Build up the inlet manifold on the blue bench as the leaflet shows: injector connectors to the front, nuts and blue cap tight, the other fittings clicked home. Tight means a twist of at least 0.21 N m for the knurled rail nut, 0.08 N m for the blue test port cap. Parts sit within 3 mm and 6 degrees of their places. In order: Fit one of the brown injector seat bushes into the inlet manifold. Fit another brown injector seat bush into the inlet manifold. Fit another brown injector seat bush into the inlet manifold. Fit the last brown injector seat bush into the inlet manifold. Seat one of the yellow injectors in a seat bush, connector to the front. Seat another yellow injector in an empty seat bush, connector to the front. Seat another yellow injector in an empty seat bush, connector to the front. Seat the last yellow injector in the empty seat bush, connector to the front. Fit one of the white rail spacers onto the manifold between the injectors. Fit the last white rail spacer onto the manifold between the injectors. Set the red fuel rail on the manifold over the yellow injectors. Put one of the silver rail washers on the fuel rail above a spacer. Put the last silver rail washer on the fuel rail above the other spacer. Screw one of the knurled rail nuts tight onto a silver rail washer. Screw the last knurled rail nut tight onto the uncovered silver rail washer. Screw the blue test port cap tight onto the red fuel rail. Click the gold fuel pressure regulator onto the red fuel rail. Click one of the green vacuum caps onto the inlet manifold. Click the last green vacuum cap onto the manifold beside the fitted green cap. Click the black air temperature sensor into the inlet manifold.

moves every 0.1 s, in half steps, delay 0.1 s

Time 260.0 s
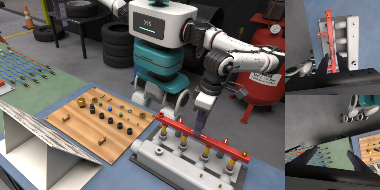C536 R391586533500600500556500417128e419552594 L558622374500600500454500411033e619575413

Re500498500 L455476543500464500500e481490485
L448492549500464500500
L446498549502464500500
L445502551502464500500
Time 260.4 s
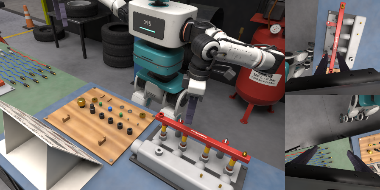C536 R391586533500600500556500417128e419552594 L547619384500600500480500402036e614573409

L445504551500464500500
L447502551500464500500
L447502551502464502500
Re500502500 L447502551502464502500e460494481
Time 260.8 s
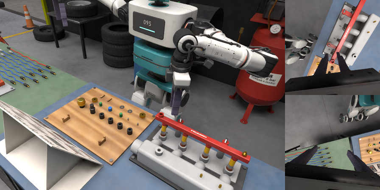C536 R391586533500600500556500417128e419552594 L535619395500600500508500400036e606574405

L447502551500462500500
L445502551500462500500
L447502551502464502500
L447502551502464502500
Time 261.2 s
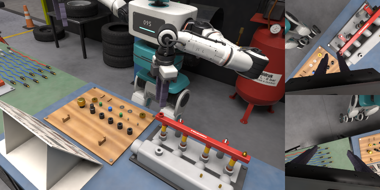C536 R391586533500600500556500417128e419552594 L522620408500600500538500408036e595573400

L447502551500464500500
L447502551500464500500
L447502551500464502500
L447504551500464502500
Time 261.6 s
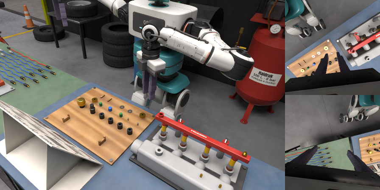C536 R390586533500600500556500417128e419552594 L511620418500600500559499419036e581572397

L446506549502464502500e435488498
L446512549502464502500e437492500
L450520546500464500500
L455540543500472502500
